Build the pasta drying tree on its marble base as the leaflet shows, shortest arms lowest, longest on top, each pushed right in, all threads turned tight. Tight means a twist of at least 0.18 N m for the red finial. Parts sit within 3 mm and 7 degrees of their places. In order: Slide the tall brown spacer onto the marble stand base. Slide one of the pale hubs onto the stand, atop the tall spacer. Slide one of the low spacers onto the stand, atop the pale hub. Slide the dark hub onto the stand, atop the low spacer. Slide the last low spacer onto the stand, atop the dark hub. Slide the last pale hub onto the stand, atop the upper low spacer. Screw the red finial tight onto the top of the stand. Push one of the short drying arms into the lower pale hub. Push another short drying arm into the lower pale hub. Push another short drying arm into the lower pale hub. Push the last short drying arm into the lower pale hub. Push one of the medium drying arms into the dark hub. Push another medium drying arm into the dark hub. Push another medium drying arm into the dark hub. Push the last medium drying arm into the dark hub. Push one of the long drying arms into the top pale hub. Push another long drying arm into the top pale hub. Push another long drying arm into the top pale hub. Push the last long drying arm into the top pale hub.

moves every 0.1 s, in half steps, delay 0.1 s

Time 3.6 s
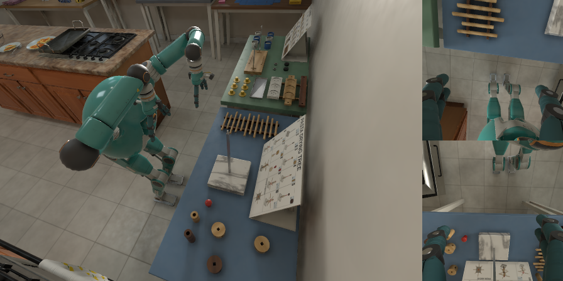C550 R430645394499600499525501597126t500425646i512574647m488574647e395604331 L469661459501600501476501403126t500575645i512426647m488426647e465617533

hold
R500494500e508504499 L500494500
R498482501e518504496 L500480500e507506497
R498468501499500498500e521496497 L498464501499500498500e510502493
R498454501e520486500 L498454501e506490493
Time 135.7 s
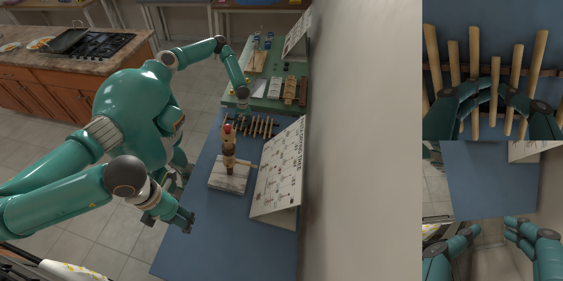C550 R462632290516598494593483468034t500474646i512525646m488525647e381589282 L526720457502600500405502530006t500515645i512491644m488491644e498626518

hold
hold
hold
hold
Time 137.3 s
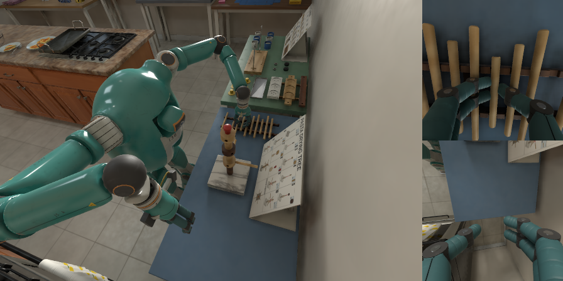C550 R462632290516598494593483468034t500474646i512525646m488525647e380589282 L526720457502600500405502530006t500515645i512491644m488491644e498626518

hold
hold
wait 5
L496518502501500502500
L496512502
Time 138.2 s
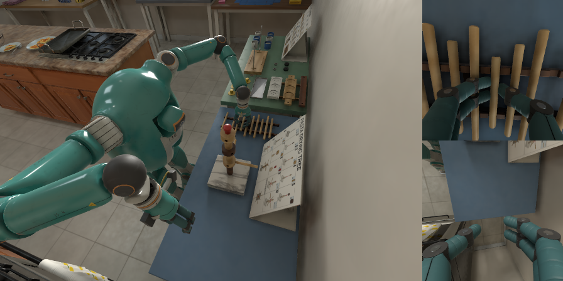C550 R462632290516598494593483468034t500474646i512525646m488525647e380589282 L526720457502600500405502530006t500515645i512491644m488491644e498626518

L496504502501500502500
L496492502
L496474500
L493454492499500503500t500489495i500508497m500508497
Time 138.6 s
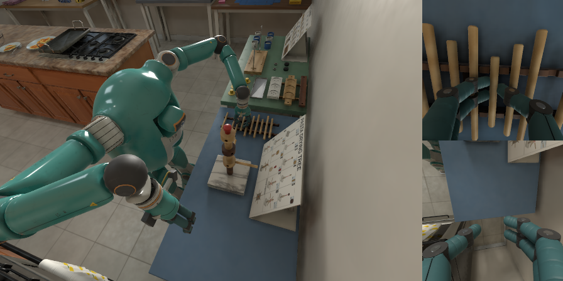C550 R462632290516598494593483468034t500474646i512525646m488525647e380590282 L525720457502600500405502530007t500513645i512489646m488489645e498625519

L474442469499496512500
L453438442500494521500
L438446420501492527500i500508496
L432456412502492529500
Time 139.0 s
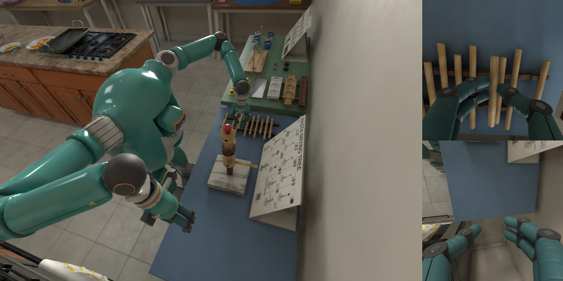C550 R462631290517598494593482468034t500474646i512525646m488525647e380590282 L520707451495600499404495528007t500513645i512489646m488489645e499621517

L426462406501490527500e541508432
L426464406502490524500
L425468404501488522500
L424470402499486519500
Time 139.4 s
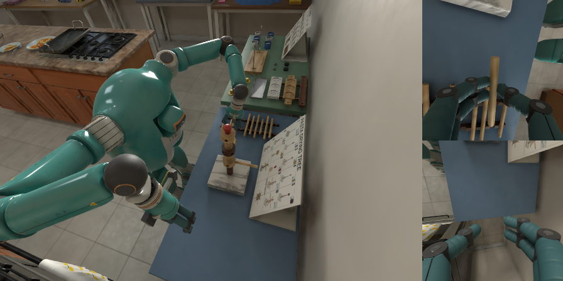C550 R462632290516598494593483468034t500474646i512525646m488525647e380590282 L504698431476597499405477521007t500513645i512489645m488489645e507622504

L426474401497486511500
L425476399496484505500e523506417
L429478398495482498500
L432480396493480490500
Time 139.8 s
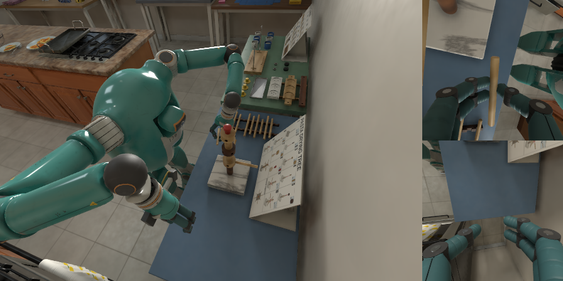C550 R462631290516598494593483468034t500474646i512525646m488525647e380590282 L487692409469595495405469511007t500513645i512489645m488489645e513625486

L441482391492482481500
L453484384490486473500
L476488379492496468500
L499490376495506462500
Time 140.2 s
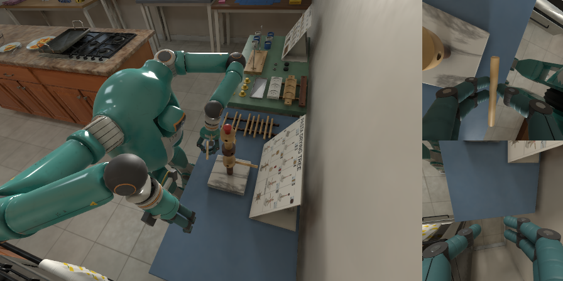C550 R462631290516598494593483468034t500474646i512525646m488525647e380590282 L475688385483598487401483501007t500513645i512489645m488489645e515624462

L525490378501518461500
L544494383506526460500
L558498393510532463500
L562504412512532468500t500490496i500508497m500509496
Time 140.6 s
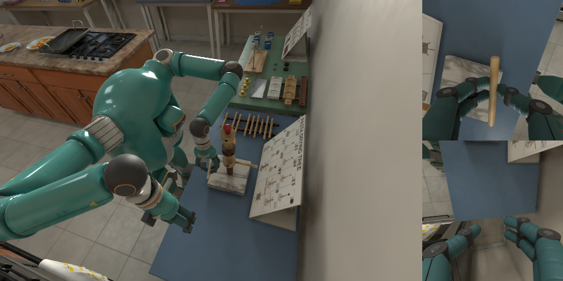C550 R462632290516598494593483468034t500474646i512525646m488525647e381590282 L479686359510599488401511513007t500513645i512489645m488489645e508617433

L552516449509522479500
L537526485505512488500
L522520502
hold
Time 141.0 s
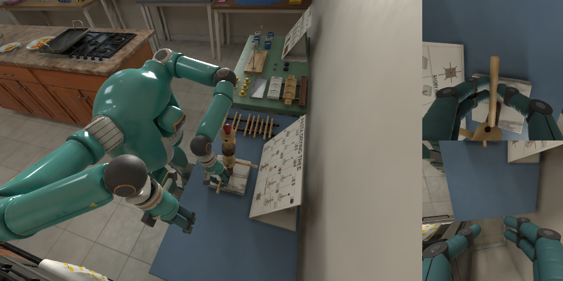C550 R462632290516598494593483468034t500474646i512525646m488525647e381590282 L490688346524597492408525530007t500514645i512489645m488490645e501616421

hold
hold
L504502507502498499500
L508502511504496500500
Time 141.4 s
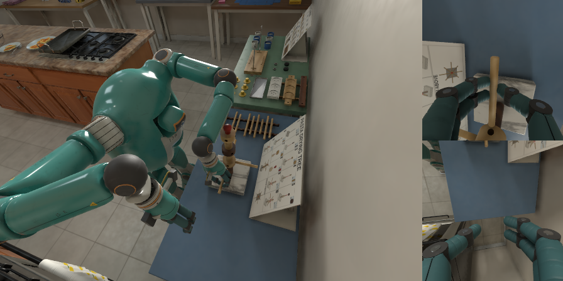C550 R462632290516598494593483468034t500474646i512525646m488525647e380590282 L491689347525597492408526531007t500514645i512489645m488490645e501616421

L508500514504496500500
L506500511
hold
L501502502
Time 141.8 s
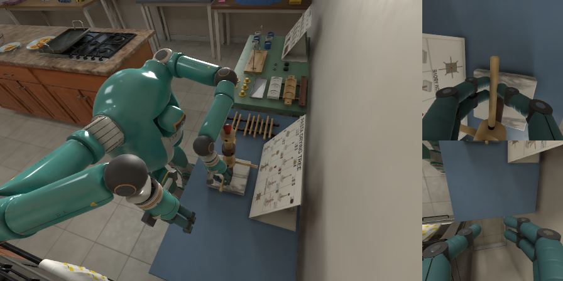C550 R462632290516598494593483468034t500474646i512525646m488525647e380590282 L492689349525597495408526529007t500514645i512489645m488490645e502616422

hold
hold
L498500501
L499500503
L501500506
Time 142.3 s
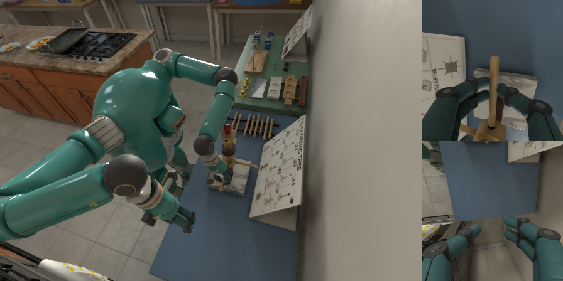C550 R462632290516598494593483468034t500474646i512525646m488525647e380590282 L493690350525597495408526529007t500514645i512489645m488490645e502616422

L501500506
L503500505
L503500505
L503500505
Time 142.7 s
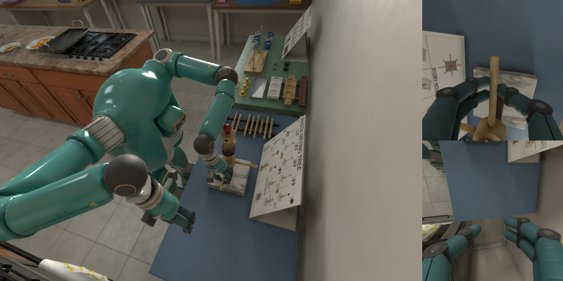C550 R462632290516598494593483468034t500474646i512525646m488525647e381590282 L493689351525597495408526529007t500514645i512489645m488490645e503616423

L501500506502500499500
L500500509502502499500
L500500509
L503502510502502499500
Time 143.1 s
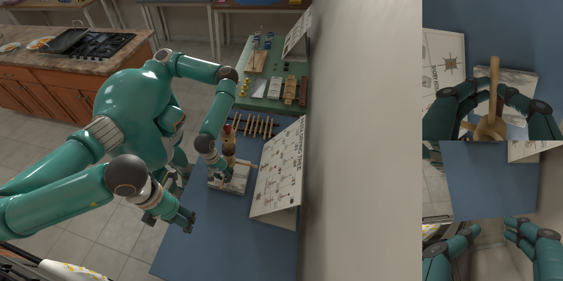C550 R462632290516598494593483468034t500474646i512525646m488525647e381590282 L493689352526597495408526530007t500514645i512489645m488490645e503616424

L503502510
L501500511503502501500
L501500511
L503500510
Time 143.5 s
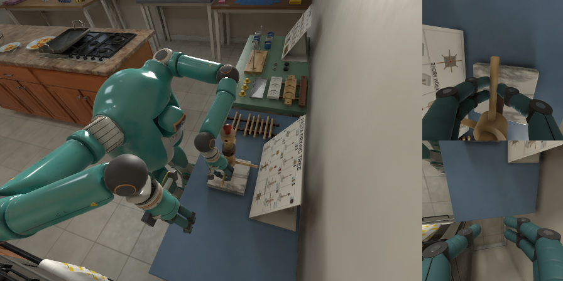C550 R462632290516598494593483468034t500474646i512525646m488525647e381590282 L494690354526597496409526531007t500514645i512489645m488490645e504615426

L500500500
hold
hold
hold
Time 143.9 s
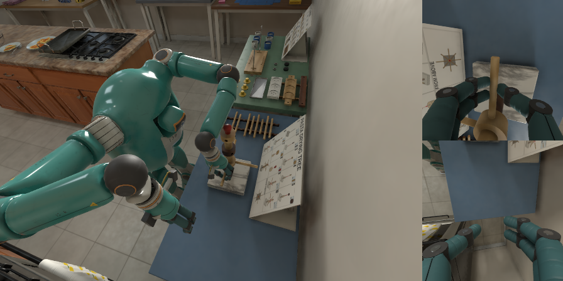C550 R462632290516598494593483468034t500474646i512525646m488525647e380590282 L494690355525597497409525532007t500514645i512489645m488490645e504615426

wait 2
Lt500491496i500507497
Lt500496498i500503499m500504498
L499498498t500501500i500499500m500499500
L497494499t500502500i500498500m500498500
L496488500t500502500i500498500m500498500
L495480503
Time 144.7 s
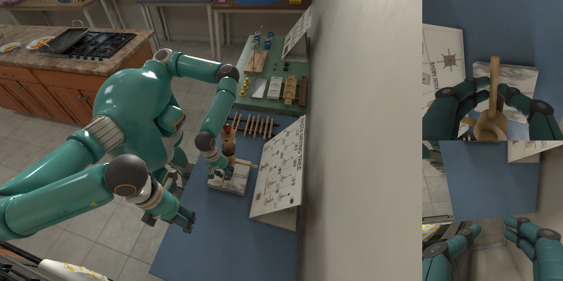C550 R462632290516598494593483468034t500474646i512525646m488525647e381590282 L494689355525597496409525532010t500515645i512488645m488488645e504615426

L492468502i500499500m500498500
L488454504t500501500i500497501m500497501
L474436514505502497500i500497501m500497501
L459422529512506496500i500497501
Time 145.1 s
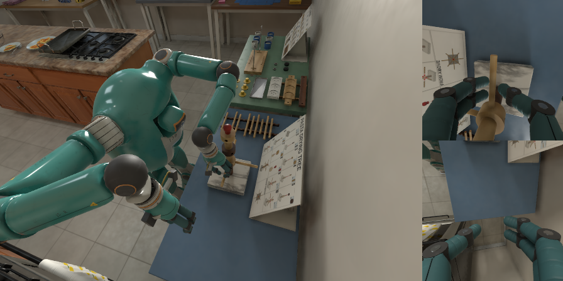C550 R462632290516598494593483468034t500474646i512525646m488525647e381590282 L492682355525597496409525532014t500517645i512486645m488486645e504611427

L444430553522510495500m500498501
L440448578532512496500t500501500
L450464597536512499500
L471472607533510503500
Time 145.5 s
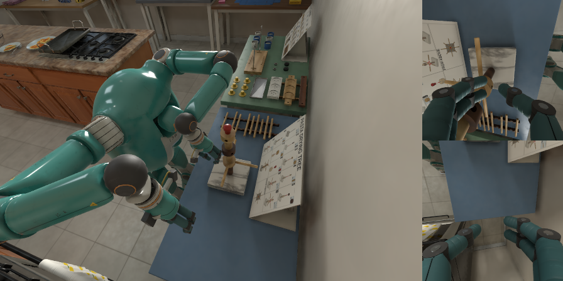C550 R462632290516598494593483468034t500474646i512525646m488525647e380590282 L481668367529595509412523541017t500518645i512484646m488484647e502600426

L504480612523504508500
L534488609512496514500
L562496603502490517500
L580500593496486518500
